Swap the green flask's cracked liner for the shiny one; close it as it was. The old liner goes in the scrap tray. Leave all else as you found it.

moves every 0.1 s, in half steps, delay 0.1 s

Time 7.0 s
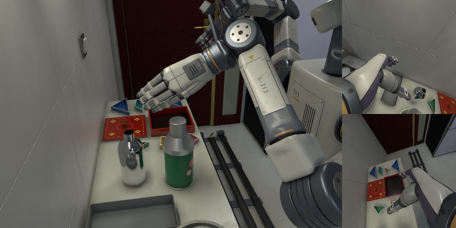C529 R529578543426567492527540588096t515488623i524605624m506606625r490540567l479539560e623555569 L493567404452565559575496566096t515515622i521393624m504392624r487392621l472395602e559588332

Lt501520486i500478484m500481486r500483489l499487490
Lt502515488m500486489r500481486l499485487
Lt500509492l498485486
Lt498503496i500496495m500494495r500492493
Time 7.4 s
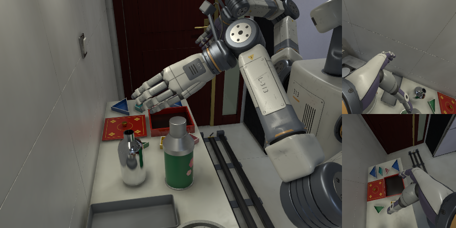C529 R529578543426567492527540588096t515488623i524605624m506606625r490540566l479539560e623555569 L493567404452565559575496566096t516535608i521372609m504374611r487373608l471380589e559588332

hold
R499502498500498500500t500504501i500494501m500495500 L501502502t500500499l499497496
R492508482504482501500t500512501i500487501m500488500 L506522506503502503500r500499499
R480516460509462501500t500511501i500493501m500488500 L513548513506504506500
